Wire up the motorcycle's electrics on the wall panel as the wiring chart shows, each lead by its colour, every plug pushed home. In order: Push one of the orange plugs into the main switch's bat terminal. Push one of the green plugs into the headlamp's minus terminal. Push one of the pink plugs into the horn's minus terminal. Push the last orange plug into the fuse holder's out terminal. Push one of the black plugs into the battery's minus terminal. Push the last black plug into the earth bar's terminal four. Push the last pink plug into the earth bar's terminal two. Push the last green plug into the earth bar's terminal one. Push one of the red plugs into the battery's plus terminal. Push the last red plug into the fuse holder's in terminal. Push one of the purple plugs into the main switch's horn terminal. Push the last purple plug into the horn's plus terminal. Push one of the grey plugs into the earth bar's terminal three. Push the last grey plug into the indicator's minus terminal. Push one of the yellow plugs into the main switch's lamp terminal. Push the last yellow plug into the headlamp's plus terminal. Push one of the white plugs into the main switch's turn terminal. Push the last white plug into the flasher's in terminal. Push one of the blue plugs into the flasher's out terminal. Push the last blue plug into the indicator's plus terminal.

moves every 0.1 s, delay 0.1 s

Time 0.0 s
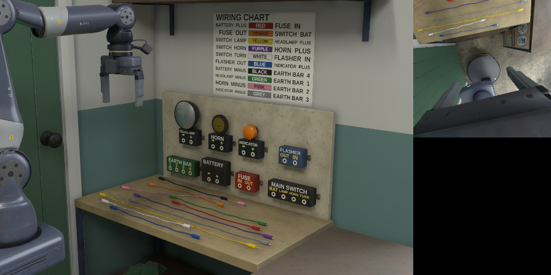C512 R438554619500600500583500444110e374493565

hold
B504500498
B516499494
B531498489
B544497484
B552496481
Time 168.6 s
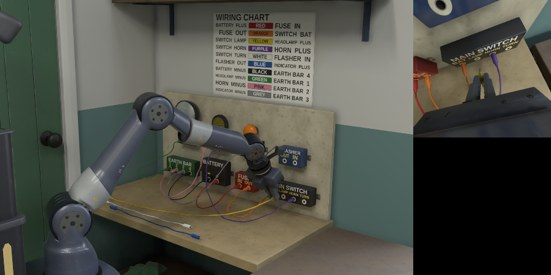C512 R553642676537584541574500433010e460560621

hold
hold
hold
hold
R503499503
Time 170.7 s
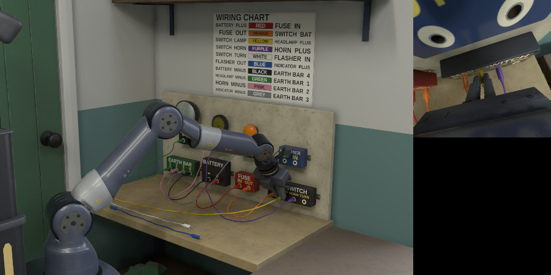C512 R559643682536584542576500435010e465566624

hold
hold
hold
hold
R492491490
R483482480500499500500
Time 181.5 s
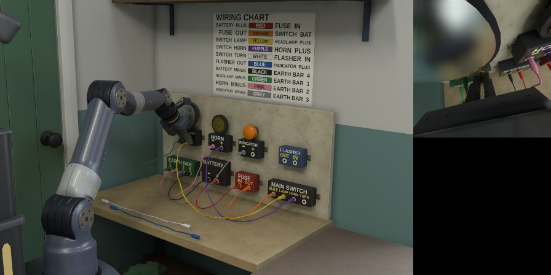C512 R479612751542577548576500434011e424552645

R499499498
hold
hold
R499499498500500500511
hold
hold
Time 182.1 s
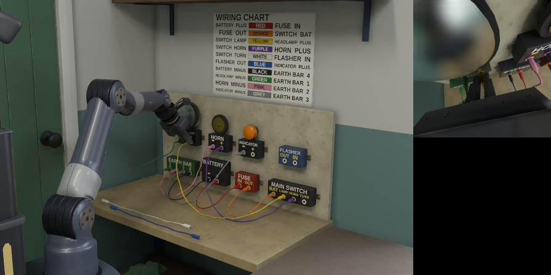C512 R479612751543576549576500434011e423552645

hold
hold
hold
R493491490
R485485481500501501500
R479486473500506501500
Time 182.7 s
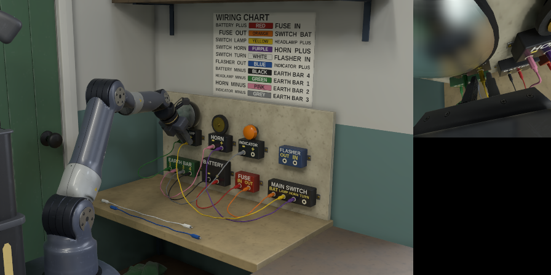C512 R478611749542576549576500435022e422550643

R476494469500511501500
R474499467500515501500
R473502466499517502500
R474504465499518502500
R476505465500518502500
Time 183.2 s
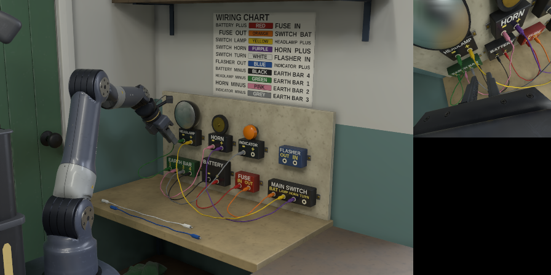C512 R465608733550577539560501420022e413543631

R481508463500518502500
R486511461499518502500
R493514460499518502500
R499517460499518502500
R506519461499518502500
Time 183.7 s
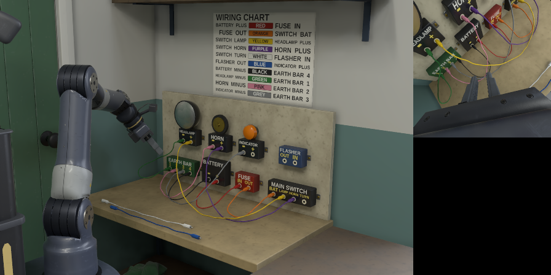C512 R456613712558579520530502405022e408539622

R511521463499518501500
R514521464500518501500
R515521465500518502500
R515521465500518502500
R514521465499518502500
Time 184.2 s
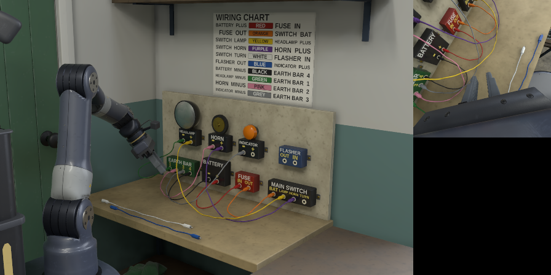C512 R461624692559581499495503400022e409538619

R514521465499518502500
R514521465500518502500
R514521465500517501500
R514520466499517501500
R514521466499518502500
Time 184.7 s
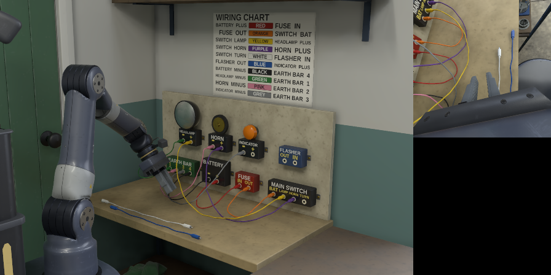C512 R469636673553582480462501407022e413539621

R514520466500517502500
R511515473500514501500
R507510480500510500500
R504506489500505500500
R502503496
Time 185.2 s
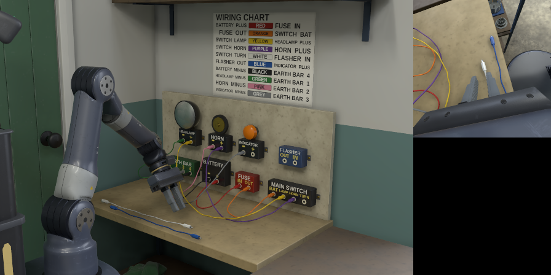C512 R475646657543583466438500422022e419541623

hold
R500500499500500500500
hold
hold
R506509493500499500500
R511519488500498500500
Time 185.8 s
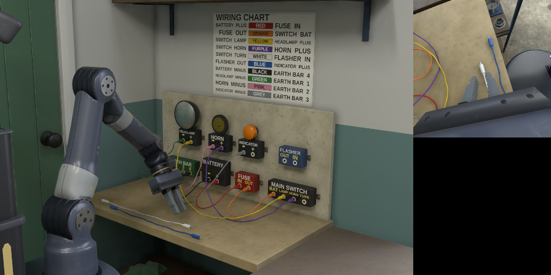C512 R476647656543583465437500422022e419541623

R512521487
R509516491
R506511494
R503505497
R501502499
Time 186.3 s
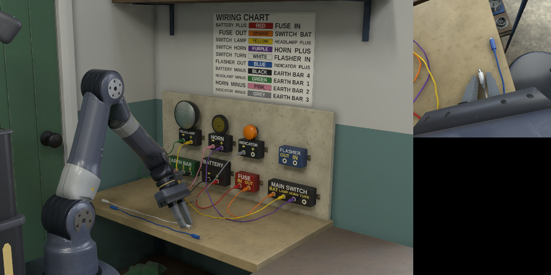C512 R481656651543583466438500421022e425543626

hold
hold
R500499499500500500478
hold
hold
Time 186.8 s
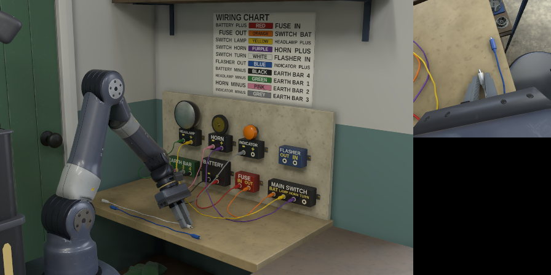C512 R481656651543583466438500421012e425543626

R500500500
hold
hold
R502488501500498500500
R507479502500495500500
R521482500500489500500
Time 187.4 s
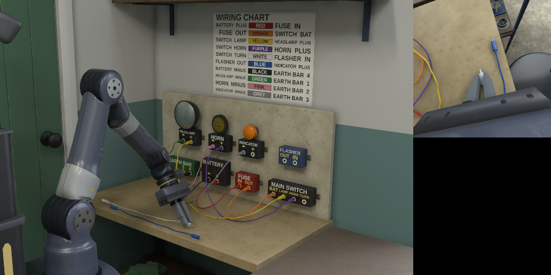C512 R482653652544583467440500420010e424543625

R535490496500484500500
R541494495500482500500
R542493495500481500500
R541494495500481500500
R540494495501481499500
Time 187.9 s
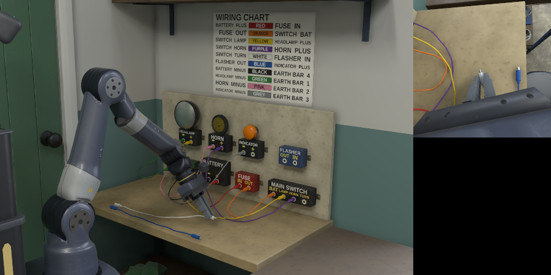C512 R502648650551584481467499406010e426541619

R540494495501480499500
R540494495500481500500
R540494496500481500500
R540494495500481500500
R540494495500480499500
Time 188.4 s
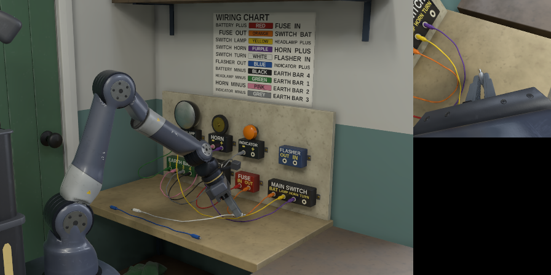C512 R524645648554584502503500400010e434543615

R541494495500480499500
R540494496500481499500
R539494498500481499500
R539495503500480500500
R538497508500480500500
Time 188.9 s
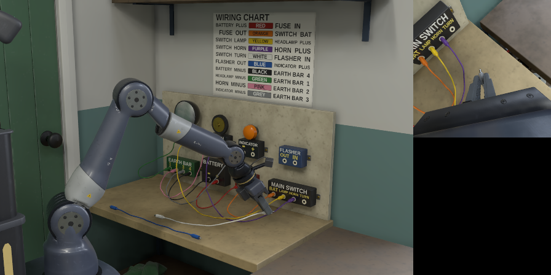C512 R546642646550584521539500408010e447548611

R535498516500481499500
R532499523500481499500
R529501528500480500500
R525502530500482500500
R520501526501488499500
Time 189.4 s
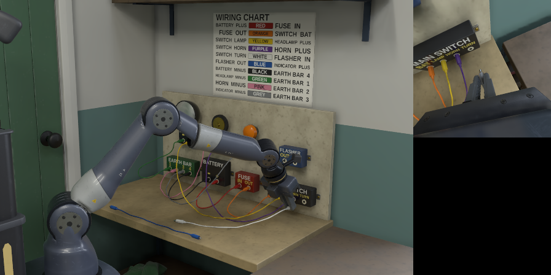C512 R564642658538584538570500428010e465561613

R515500518501494499500
R508499510
R502499504
hold
hold
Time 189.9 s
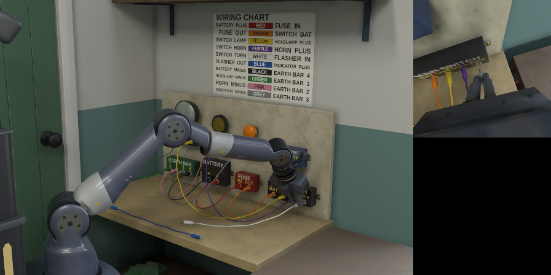C512 R570643665536584541575500434010e472570617

hold
hold
hold
R498498499
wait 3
R502500503500499500500
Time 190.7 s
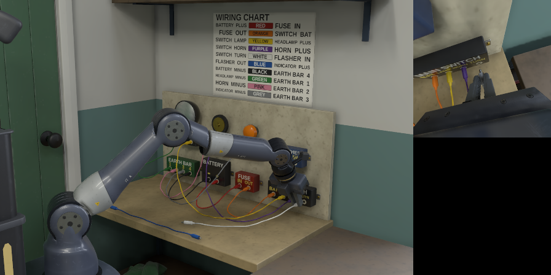C512 R570642665536584541575500434010e472569617

R506500506
R507500508
R506499508
R506499508
R506499510
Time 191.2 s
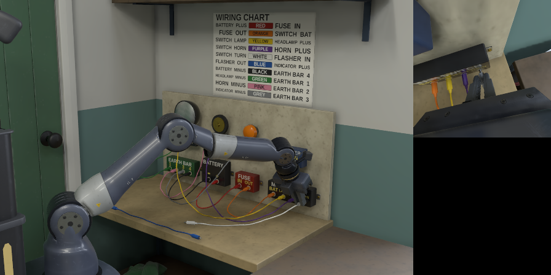C512 R573643668535584541576500435010e474573619

R506499508
hold
hold
hold
R500499501
R498499499
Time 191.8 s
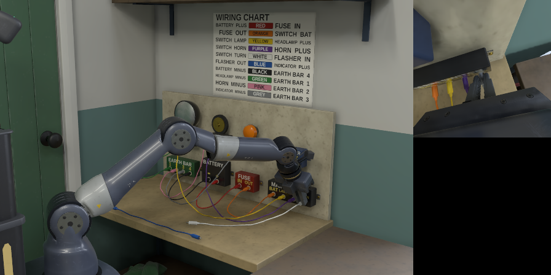C512 R574643670534585541576500435010e476576620

R497499499
hold
hold
R498499499500499500512
hold
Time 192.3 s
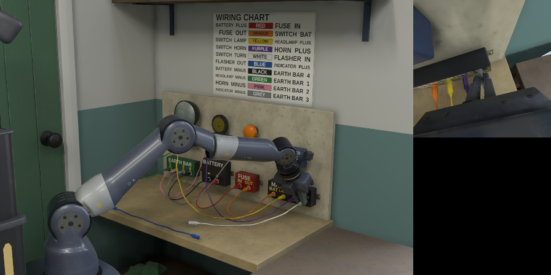C512 R574643670536584541576500435010e475575619

hold
hold
hold
hold
R492491491
R485482483500499500500
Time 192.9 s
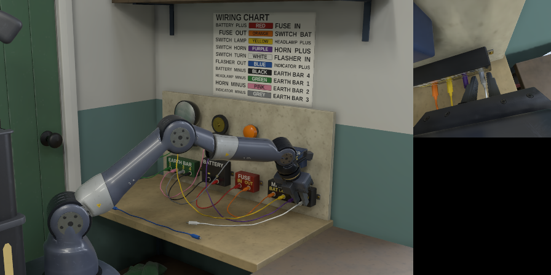C512 R573643669535584542576500435022e475575619

R482476481500495500500
R483479484500489500500
R482481487500485500500
R479483491500482501500
R474488495500481501500
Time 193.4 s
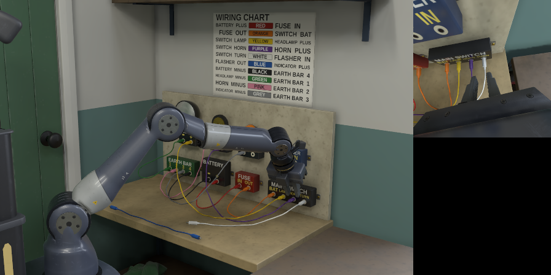C512 R564632661527584547587500450022e468565613

R472492496500481500500
R469495498500481500500
R469497500500481500500
R469498500500481500500
R470499500500481500500
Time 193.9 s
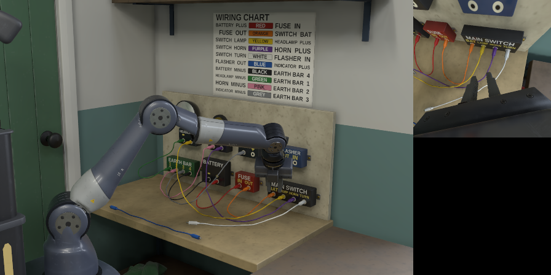C512 R548629659509584554599500484022e464559610

R470499500500481500500
R470500500500482501500
R470500500500482501500
R470499501500481500500
R470499501500481500500
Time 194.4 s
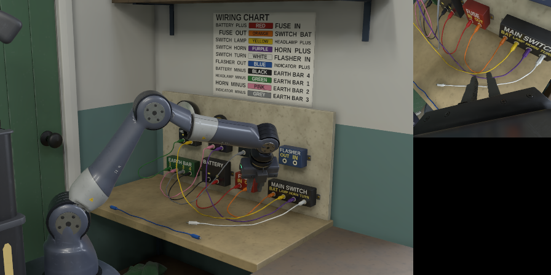C512 R532629660489584554598500520022e460556609

R470499500500481500500
R470499499500481500500
R469500499499481500500
R470500500499481501500
R470499500500481501500
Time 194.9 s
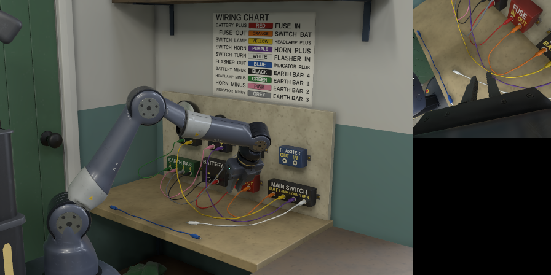C512 R515629660471584546585500553022e456553610

R470500499500481500500
R470501499500482500500
R471504499500481500500
R472507499500481500500
R475513500500481500500
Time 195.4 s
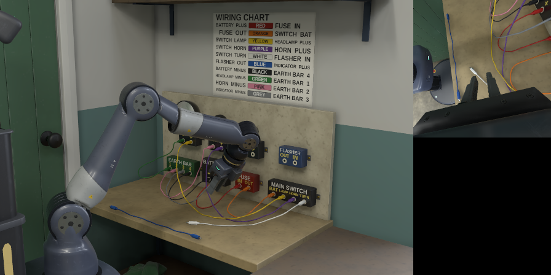C512 R499630659456584533560500580022e451551613

R480519500500481501500
R486524499500481501500
R491525499500482500500
R494523499500484500500
R496519499500486500500
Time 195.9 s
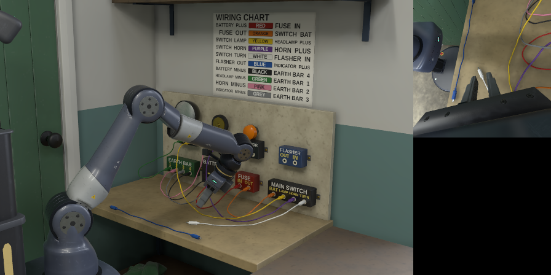C512 R491642659447583516529500596022e453553618

R497512499500491500500
hold
R499501500
hold
hold
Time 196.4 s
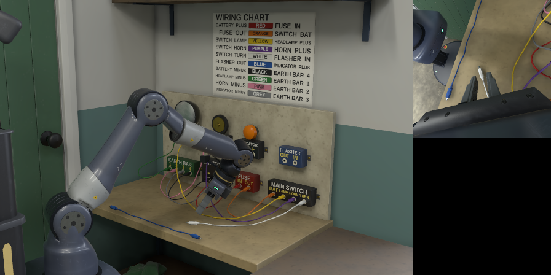C512 R490646659446583510518500598022e456556621

R500499499
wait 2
R495510498500497499500
R491520496500494499500
R490520498
R491516500
R493510500
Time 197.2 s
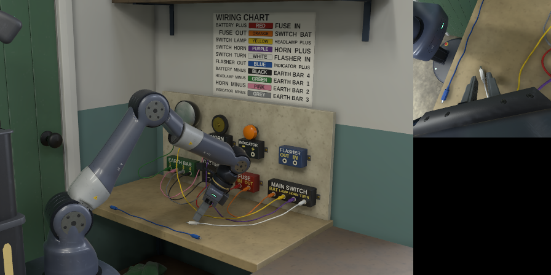C512 R487653658446584507513500599022e456557623

R496505500
hold
R499500499
R499500499500500500478
hold
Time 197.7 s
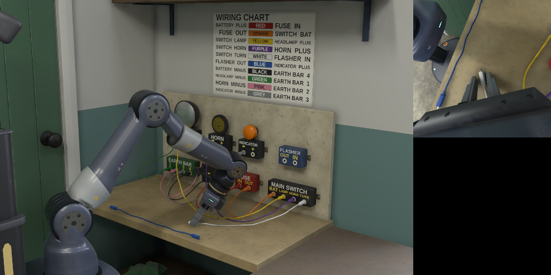C512 R485656659446584507513500599022e457557623

hold
hold
hold
hold
R509490499
R518481498500501500500
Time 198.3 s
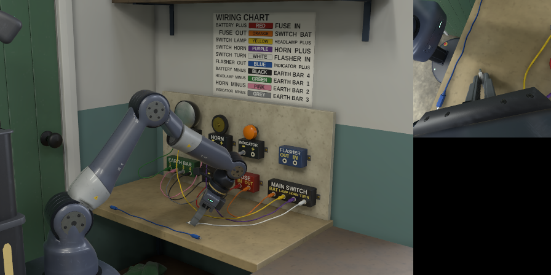C512 R485656658446584507513500599011e457557623

R521481499500506500500
R520485501500512500500
R519486502500517500500
R519487502500518500500
R520487503500518500500
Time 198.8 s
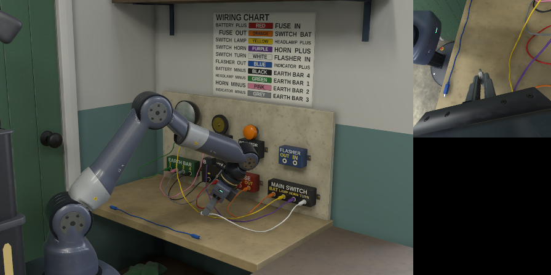C512 R496647659448584516529500596011e459558620

R520487503500519500500
R520487503500519500500
R520486503500519500500
R520486503500518500500
R520487502501518499500
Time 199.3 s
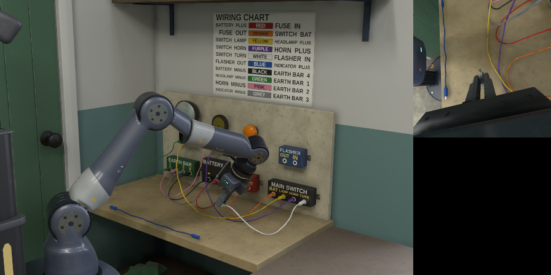C512 R507640661456584533561501579011e460558616

R520487503500519499500
R520486503500519500500
R521486503500518500500
R521487502500519500500
R520487502500519499500
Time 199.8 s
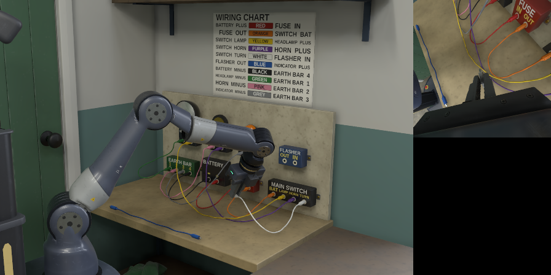C512 R519633663470584546585501553011e460557613

R520487502501518499500
R520487502501518500500
R520487502500518500500
R521486502500519500500
R520487502500519500500
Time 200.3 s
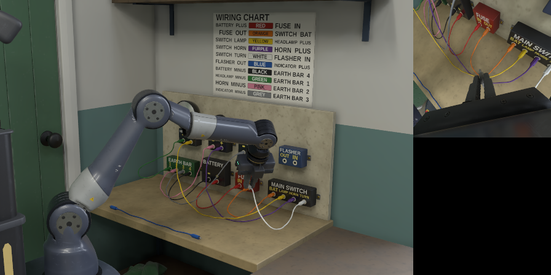C512 R531626664489584553598501520011e459556611

R520486502500518500500
R520486502500518499500
R521487501500518499500
R521486501500518500500
R521487502500519500500
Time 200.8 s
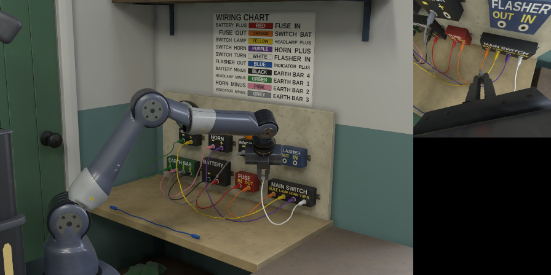C512 R543619665508584554599501485011e458555611

R520487502500519499500
R520487502500519499500
R521488502500519500500
R521491505500518500500
R520494508500517500500
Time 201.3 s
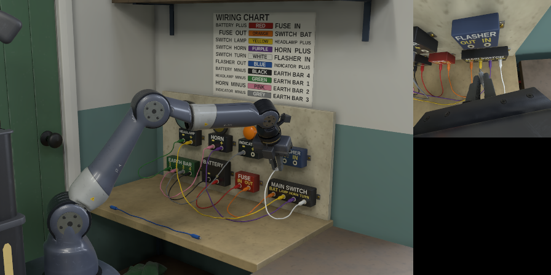C512 R554613666526584547587501451011e459556613

R516498510500512499500
R513500512500507499500
R508500508
R502500503
hold
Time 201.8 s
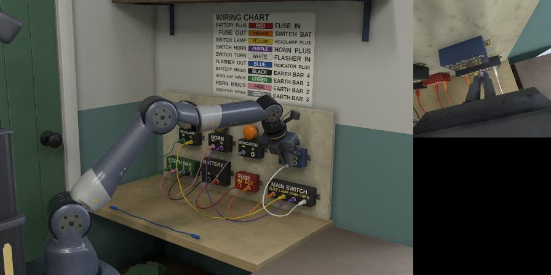C512 R563612672535584541576500435011e463561618

hold
hold
R502499502
R504499505
R505500507
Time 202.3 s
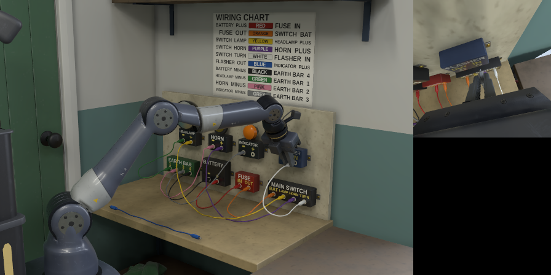C512 R564612673535584541576500435011e464562618

R506499508
R507498509
R508499510
R507499508
R504499505
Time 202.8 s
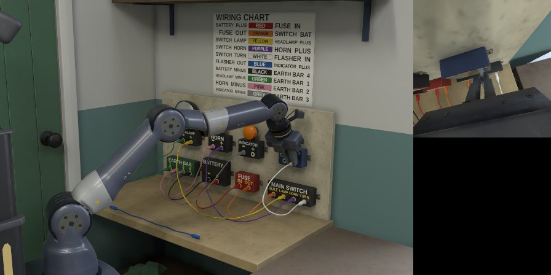C512 R566612676534585540576500435011e468567621

hold
hold
R501499501
R498499498
hold
hold
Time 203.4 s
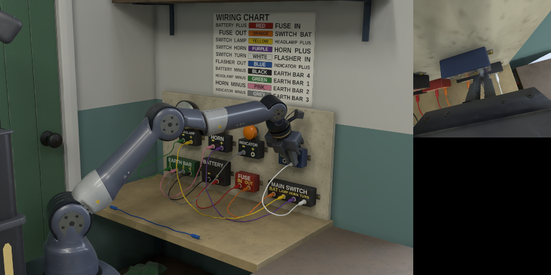C512 R566612676535584541576500435011e467566621

hold
R498499499500500500511
hold
hold
hold
